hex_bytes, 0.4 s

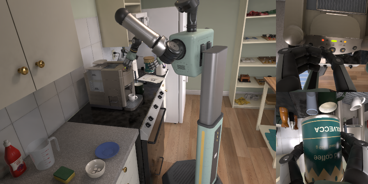R 68 514 1758, -91 41 -4, 4 1 -100, 92, tips 0 -55 145, 23 54 147, 0 55 146, -23 53 147. L -125 437 1491, -41 90 14, 33 1 94, 0, tips 0 0 145, 23 -11 108, 0 -11 109, -23 -11 108. Base. Camera 790, -3 41 91, 100 9 0

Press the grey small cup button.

8008027FA80080080062F8008008008008008008008008008008008007FA803886800800800FFF800800800800800800800800800800800800800800800
